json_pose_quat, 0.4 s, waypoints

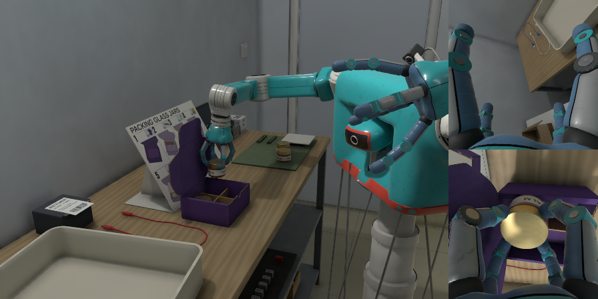R 474 -264 137, 12 -7 -99, -21 97 -9, 49, tips 0 -30 123, 32 0 123, 0 32 123, -30 0 123. L 367 432 447, 89 -27 -37, -39 -86 -32, 126, tips 0 73 123, 73 0 123, 0 -73 123, -73 0 123. Base. Camera 629 925 584, -14 -94 -32, -99 16 -3
{"right": {"position": [0.474, -0.264, 0.137], "rotation": [0.058, -0.107, 0.992, -0.041], "gripper": 0.049, "thumb": [0.000, -0.030, 0.123], "index": [0.032, 0.000, 0.123], "middle": [0.000, 0.032, 0.123], "ring": [-0.030, 0.000, 0.123]}, "left": {"position": [0.367, 0.432, 0.447], "rotation": [0.018, -0.785, 0.261, -0.562], "gripper": 0.126, "thumb": [0.000, 0.073, 0.123], "index": [0.073, 0.000, 0.123], "middle": [0.000, -0.073, 0.123], "ring": [-0.073, 0.000, 0.123]}, "base": [0.000, 0.000, 0.000]}

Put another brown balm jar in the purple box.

{"right": {"position": [0.497, -0.241, 0.137], "rotation": [0.060, -0.107, 0.992, -0.041], "gripper": 0.034, "thumb": [0.000, -0.018, 0.119], "index": [0.016, 0.000, 0.118], "middle": [-0.001, 0.014, 0.117], "ring": [-0.014, 0.000, 0.117]}, "left": {"rotation": [0.017, -0.784, 0.261, -0.562]}}
